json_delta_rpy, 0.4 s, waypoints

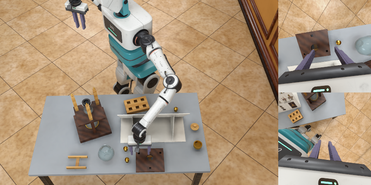R 290 -141 505, 0 0 -100, 56 -83 0, 32. L 382 611 101, 0 0 -100, 82 -58 0, 87. Base. Camera 806 1252 1655, -34 -51 -79, -81 58 -2

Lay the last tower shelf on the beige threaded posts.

{"right": {"position": {"x": 0.0, "y": -0.1, "z": -0.1}}, "left": {"position": {"x": -2.7, "y": 5.4, "z": -56.4}, "rotation": {"roll": 0.0, "pitch": -0.1, "yaw": 0.8}}}
